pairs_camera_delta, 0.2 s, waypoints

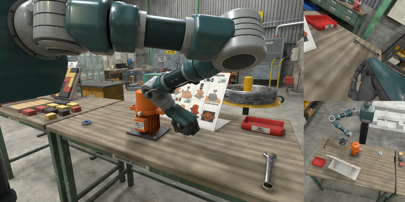R 133 132 653, 14 90 41, 88 8 -47, 5, tips 18 32 107, 18 58 109, 7 45 62, -10 43 56, -22 42 51. Base. Camera 1190, -4 -97 -23

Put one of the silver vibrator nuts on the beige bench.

position x=-6 y=+35 z=-20 rotation rx=-0.1 ry=+15.6 rz=+3.7 grip=-5 thumb thumb_x=+0 thumb_y=+8 thumb_z=-4 index index_x=+2 index_y=-11 index_z=-6 middle middle_x=+0 middle_y=-1 middle_z=+1 ring ring_x=+0 ring_y=+0 ring_z=+0 little little_x=+1 little_y=-1 little_z=+1 | base forward=+0 left=+0 turn_left=+0.0
